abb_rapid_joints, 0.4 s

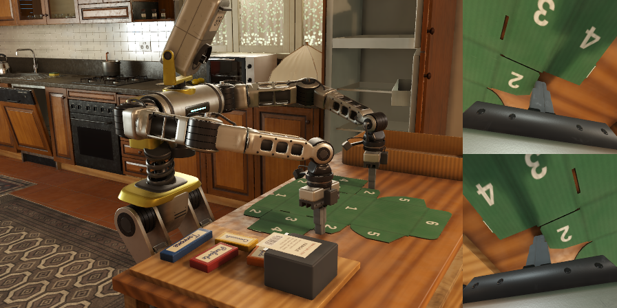R joints 91 12 -105 57 -83 77 -124, 569 -84 873, 4 -1 -100, 19 98 0, 0. L joints 95 40 -113 62 -78 75 -147, 559 325 873, 0 1 -100, -23 97 1, 0. Torso joints 386. Base. Camera 1086 -1204 1405, -56 79 -26, 82 57 -3
T_ROB_R: MoveAbsJ [90.7,12.0,-105.0,57.4,-83.3,76.8,-124.3], vmax, fine, tool0;
T_ROB_R: g_MoveTo 0.0;
T_ROB_L: MoveAbsJ [94.9,39.8,-112.6,62.0,-77.8,75.2,-146.6], vmax, fine, tool0;
T_ROB_L: g_MoveTo 0.0;
Set_torso [386.5];
Set_base [0.0,0.0,0.0];

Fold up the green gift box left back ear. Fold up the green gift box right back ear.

T_ROB_R: MoveAbsJ [91.6,11.8,-103.8,55.6,-81.0,79.8,-125.3], vmax, fine, tool0;
T_ROB_L: MoveAbsJ [96.8,37.2,-113.8,59.9,-75.0,76.1,-148.3], vmax, fine, tool0;
Set_base [-0.2,0.0,0.0];
